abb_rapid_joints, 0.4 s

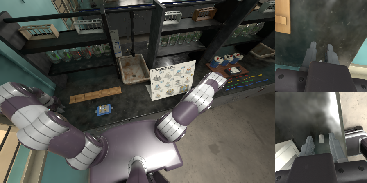R joints 63 62 19 54 0 45 32, 299 -653 25, 0 -1 -100, -100 9 0, 36. L joints 41 37 26 75 0 43 -130, 409 485 113, -1 -1 -100, -100 -2 1, 24. Torso joints 804. Base. Camera 10 -18 786, 52 -13 -84, -24 -97 0
T_ROB_R: MoveAbsJ [62.8,61.9,18.9,53.5,-0.3,45.4,32.4], vmax, fine, tool0;
T_ROB_R: g_MoveTo 36.3;
T_ROB_L: MoveAbsJ [40.5,36.9,26.5,74.5,0.1,42.8,-129.5], vmax, fine, tool0;
T_ROB_L: g_MoveTo 23.9;
Set_torso [803.9];
Set_base [0.0,0.0,0.0];

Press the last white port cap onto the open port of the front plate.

T_ROB_R: MoveAbsJ [62.8,61.4,19.1,53.9,-0.3,45.2,32.4], vmax, fine, tool0;
